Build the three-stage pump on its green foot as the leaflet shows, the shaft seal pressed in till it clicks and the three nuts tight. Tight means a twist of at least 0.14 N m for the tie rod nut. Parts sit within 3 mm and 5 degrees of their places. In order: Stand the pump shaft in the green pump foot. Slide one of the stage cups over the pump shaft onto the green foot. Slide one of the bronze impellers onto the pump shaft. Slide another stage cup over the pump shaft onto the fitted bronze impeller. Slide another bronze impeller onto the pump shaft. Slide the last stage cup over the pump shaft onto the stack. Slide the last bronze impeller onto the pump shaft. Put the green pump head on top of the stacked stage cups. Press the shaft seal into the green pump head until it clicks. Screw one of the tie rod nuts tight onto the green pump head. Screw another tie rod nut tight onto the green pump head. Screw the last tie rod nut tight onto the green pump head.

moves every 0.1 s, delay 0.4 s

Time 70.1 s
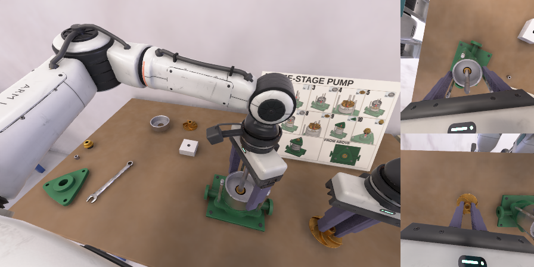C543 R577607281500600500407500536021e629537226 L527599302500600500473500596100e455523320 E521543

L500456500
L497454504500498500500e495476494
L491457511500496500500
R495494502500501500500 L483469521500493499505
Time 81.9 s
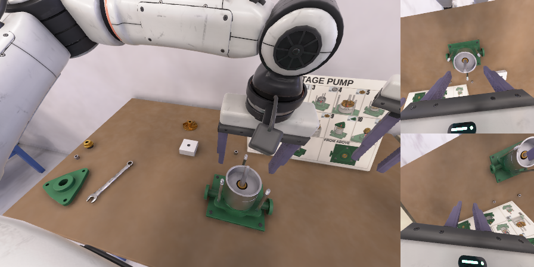C543 R593572304500600500430500571034e623522237 L525574308504598517403500524094e449508316 E521543

L481515544501500500494
L481516544
L481516543501500500495
L481516543
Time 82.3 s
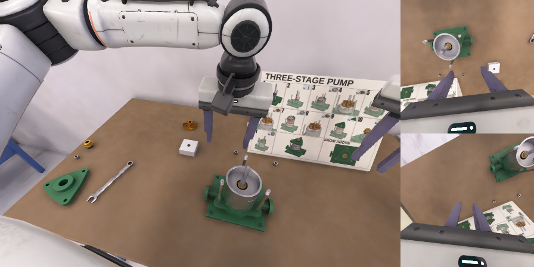C543 R593572304500600500430500571034e623522237 L516578328505598517403500524083e438513318 E521543

L482516543501500500494
L482516543e493509501
L482516543502499500495
L481516543
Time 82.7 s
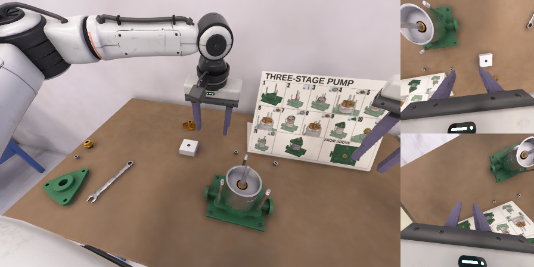C543 R593572304500600500430500571034e623522237 L508585348505598518403500525072e431519319 E521543

L481517543501500500494
L481517543
L482516542502500499494
L483516541
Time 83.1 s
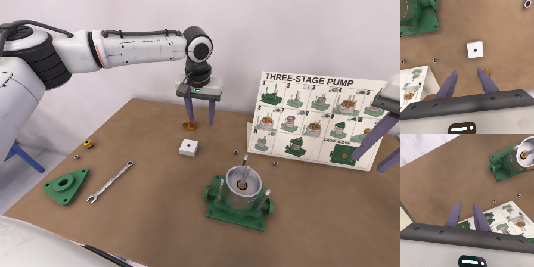C543 R593572304500600500430500571034e623522237 L499593367504598519403500524061e429525320 E521543

L486518534
L492520521
L497516510
L500507504
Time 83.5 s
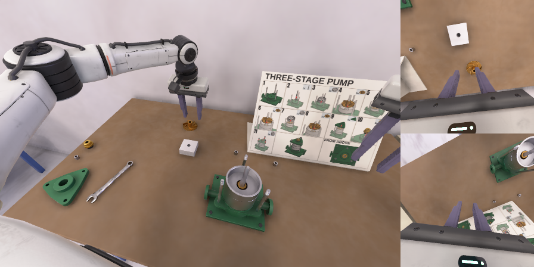C543 R593572304500600500430500571034e623522237 L490600386505598519403500524049e432531322 E521543

hold
hold
hold
L501509501e502502500
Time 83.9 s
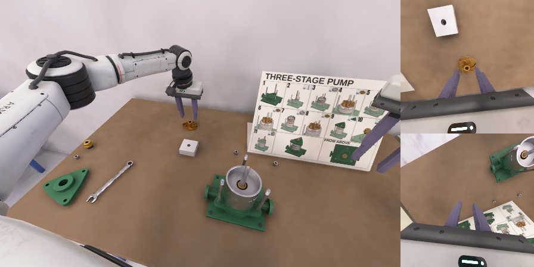C543 R593572303500600500430500571034e623522237 L488607392505598520403500524049e435535322 E521543

L502519501e505505501
L502520501
L500515500
L500509500
L500505500
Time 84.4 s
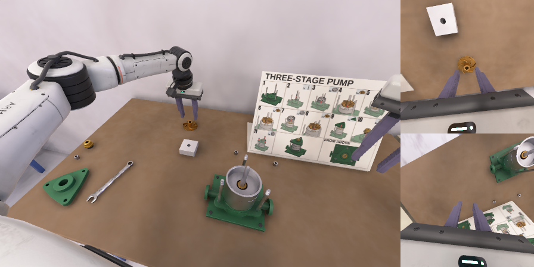C543 R593572304500600500430500571034e623522237 L488609392505598520403500524049e436536322 E521543

hold
L500501500
hold
L500500500500500500460
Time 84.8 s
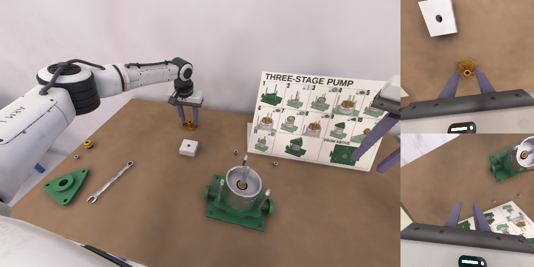C543 R593573304500600500430500571034e623522237 L489615392505598520403500524049e436539322 E521543

L500500500500500500460
L500500500500500500460
hold
L500500500500500500473
hold
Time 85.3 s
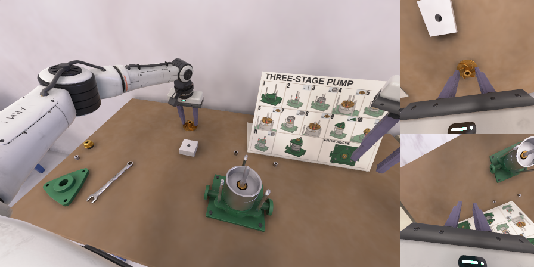C543 R593573304500600500430500571034e623522237 L488616392505598520403500524049e436539322 E521543

L500494500
L500484500
L501477500
L500476500
L500483500
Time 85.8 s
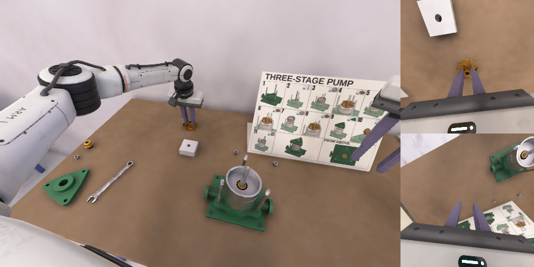C543 R593573304500600500430500571034e623522237 L488616392505598520403500524021e436538322 E521543

L500492500
hold
hold
L505494489500501500500
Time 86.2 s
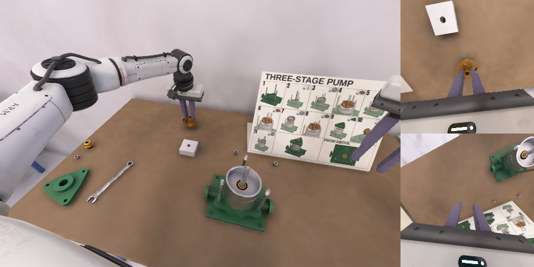C543 R593573304500600500430500571034e623522237 L488607392505598520403500524021e435535322 E521543

L510488476500502500500
L514481466500503500500e486484497
L517478460500503500500
L519478457499503500500
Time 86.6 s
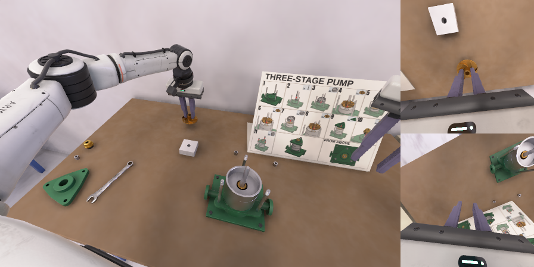C543 R593573303500600500430500571034e623522237 L489606392505598520403500524021e434534322 E521543

L519477456499504500500
L519477456499504500500
L519477456499504500500
L519477455499504500500e504483497
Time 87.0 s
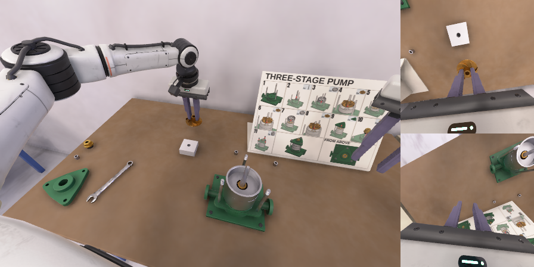C543 R593572303500600500430500571034e623522237 L496597376506598521404500528021e428527320 E521543

L519477455499503500500
L519478456499503500500
L519478456499504500500
L519477456499504500500
